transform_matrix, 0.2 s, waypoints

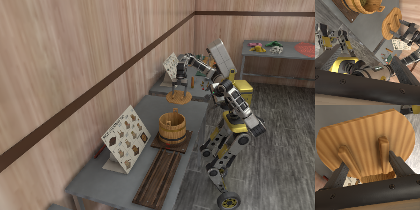R 390 -81 273, 10 23 -97, -91 40 0, 84. L 248 283 414, 17 -68 -71, 17 -69 70, 110. Base. Camera 625 1546 1117, -3 -87 -50, -100 6 -4
right matrix: -0.392 -0.915 0.098 0.390 -0.885 0.404 0.229 -0.081 -0.249 0.003 -0.968 0.273; gripper: 0.084
left matrix: 0.971 0.169 0.169 0.248 0.239 -0.694 -0.679 0.283 0.003 0.700 -0.714 0.414; gripper: 0.110
base: 0.000 0.000 0.000

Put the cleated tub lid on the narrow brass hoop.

right matrix: -0.393 -0.915 0.095 0.414 -0.889 0.404 0.216 -0.022 -0.236 0.001 -0.972 0.276; gripper: 0.074
left matrix: 0.971 0.169 0.169 0.248 0.239 -0.693 -0.680 0.283 0.002 0.701 -0.713 0.414
base: 0.000 0.000 0.001
